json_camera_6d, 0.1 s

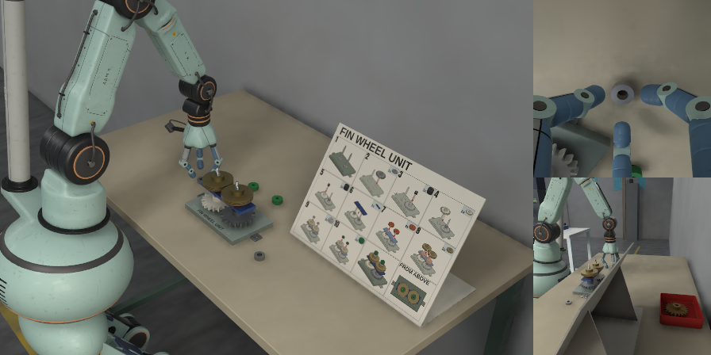R -181 -21 1887, -2 85 53, 78 -32 54, 39, tips 0 -27 146, 24 14 146, -24 14 146. Base. Camera 1883, 1 -84 -54
{"arm": {"position": [-0.181, -0.021, 1.887], "rotation": [-0.625, -0.424, 0.655, 0.780, -0.322, 0.536], "gripper": 0.039, "thumb": [0.000, -0.027, 0.146], "index": [0.024, 0.014, 0.146], "middle": [-0.024, 0.014, 0.146]}, "base": [0.000, 0.000, 0.000]}

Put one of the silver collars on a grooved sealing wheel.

{"arm": {"position": [-0.180, -0.005, 1.897], "rotation": [-0.625, -0.424, 0.655, 0.780, -0.323, 0.536], "gripper": 0.031, "thumb": [0.000, -0.022, 0.146], "index": [0.020, 0.012, 0.146], "middle": [-0.020, 0.012, 0.146]}, "base": [0.000, 0.000, 0.000]}
